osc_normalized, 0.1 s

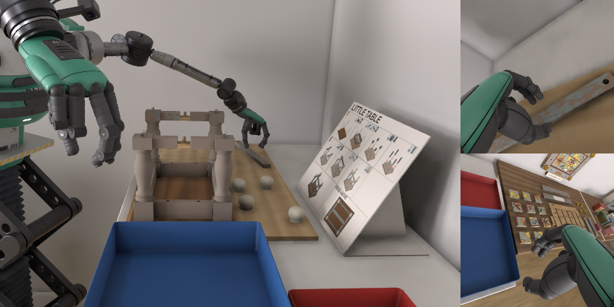R 535 -440 306, 1 1 -100, 94 -34 1, 42, tips 16 19 124, 24 75 126, 7 75 126, -10 40 66, -21 39 60. L 548 597 61, 1 -1 -100, -84 -54 0, 40, tips 15 -20 125, 24 -74 126, 6 -74 126, -10 -40 66, -22 -39 60. Base. Camera 833 -912 459, -23 93 -27, 97 25 4

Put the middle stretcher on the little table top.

[0.000, 0.000, 0.000, 0.000, 0.000, 0.000, 0.12, 0.000, 0.000, 0.000, 0.000, 0.000, 0.000, 0.000, 0.000, 0.000, 0.000, 0.000, 0.000, 0.000, 0.000, 0.000, -0.005, -0.005, -0.052, 0.000, 0.000, 0.000, 0.17, 0.000, 0.000, 0.000, 0.000, 0.000, 0.000, 0.000, 0.000, 0.000, 0.000, 0.000, 0.000, 0.000, 0.000, 0.000, 0.000, 0.000, 0.000]
